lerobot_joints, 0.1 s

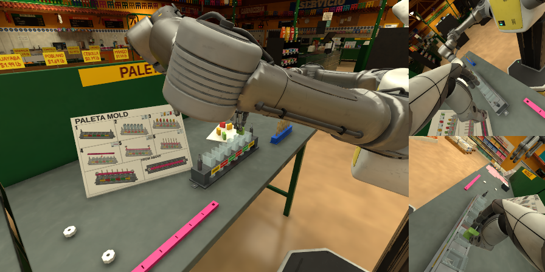R joints 76 48 -65 113 96 -57 -13, 572 -6 952, 1 0 -100, 0 100 0, 12, tips 16 33 134, 25 62 136, 7 60 136, -11 44 64. L joints 95 81 -73 94 142 -86 -65, 569 318 1121, 0 0 -100, 22 97 0, 64, tips 12 -10 134, 26 -91 135, 7 -91 135, -11 -44 71. Torso joints 660. Base. Camera 122 742 1328, 60 -67 -44, -75 -67 -1
{"right_j1.pos": 75.9, "right_j2.pos": 48.5, "right_j3.pos": -65.4, "right_j4.pos": 113.3, "right_j5.pos": 95.8, "right_j6.pos": -57.0, "right_j7.pos": -13.0, "right_grip.pos": 12, "right_thumb_x.pos": 15.6, "right_thumb_y.pos": 32.8, "right_thumb_z.pos": 134.4, "right_index_x.pos": 25.4, "right_index_y.pos": 61.6, "right_index_z.pos": 135.9, "right_middle_x.pos": 7.3, "right_middle_y.pos": 60.4, "right_middle_z.pos": 135.9, "right_ring_x.pos": -10.9, "right_ring_y.pos": 44.3, "right_ring_z.pos": 64.1, "left_j1.pos": 94.5, "left_j2.pos": 80.9, "left_j3.pos": -73.3, "left_j4.pos": 94.2, "left_j5.pos": 142.3, "left_j6.pos": -85.8, "left_j7.pos": -65.4, "left_grip.pos": 62, "left_thumb_x.pos": 12.0, "left_thumb_y.pos": -10.4, "left_thumb_z.pos": 133.9, "left_index_x.pos": 25.6, "left_index_y.pos": -91.0, "left_index_z.pos": 135.3, "left_middle_x.pos": 7.3, "left_middle_y.pos": -91.1, "left_middle_z.pos": 135.3, "left_ring_x.pos": -10.8, "left_ring_y.pos": -43.7, "left_ring_z.pos": 70.9, "t1.pos": 659.9, "forward.pos": 0.0, "left.pos": 0.0, "turn_left.pos": 0.0}

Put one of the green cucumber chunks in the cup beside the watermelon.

{"right_j1.pos": 75.6, "right_j2.pos": 48.2, "right_j3.pos": -65.6, "right_j4.pos": 113.2, "right_j5.pos": 95.6, "right_j6.pos": -56.8, "right_j7.pos": -13.2, "right_grip.pos": 0, "right_thumb_x.pos": 16.3, "right_thumb_y.pos": 40.9, "right_thumb_z.pos": 132.6, "right_index_x.pos": 25.1, "right_index_y.pos": 58.0, "right_index_z.pos": 134.8, "right_middle_x.pos": 6.9, "right_middle_y.pos": 55.8, "right_middle_z.pos": 133.8, "right_ring_x.pos": -10.9, "right_ring_y.pos": 44.4, "right_ring_z.pos": 64.0, "left_j1.pos": 94.7, "left_j2.pos": 81.0, "left_j3.pos": -73.7, "left_j4.pos": 94.4, "left_j5.pos": 142.4, "left_j6.pos": -85.5, "left_j7.pos": -65.5, "left_grip.pos": 63, "left_thumb_x.pos": 11.9, "left_thumb_y.pos": -10.5, "left_thumb_z.pos": 133.9, "left_index_x.pos": 25.6, "left_index_y.pos": -90.4, "left_index_z.pos": 135.3, "left_middle_x.pos": 7.2, "left_middle_y.pos": -91.3, "left_middle_z.pos": 135.3, "left_ring_x.pos": -10.8, "left_ring_y.pos": -43.6, "left_ring_z.pos": 70.3, "t1.pos": 661.5, "forward.pos": -0.1, "left.pos": 0.1, "turn_left.pos": 0.0}
